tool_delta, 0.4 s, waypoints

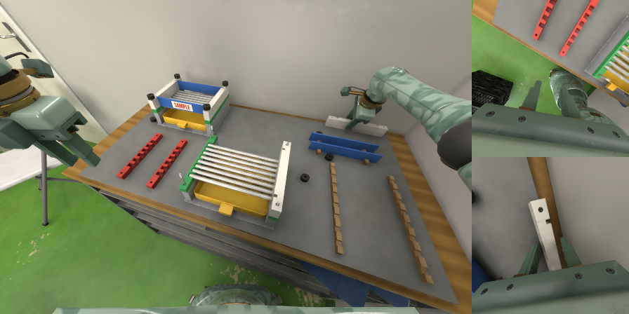R 473 407 533, 12 93 34, 31 -36 88, 40. L -301 236 191, 0 100 1, 100 0 -2, 36. Base. Head 0 50. Camera 456, 0 77 64, 100 0 0

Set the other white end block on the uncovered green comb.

R500498506501500499500 L499500500 B500500500
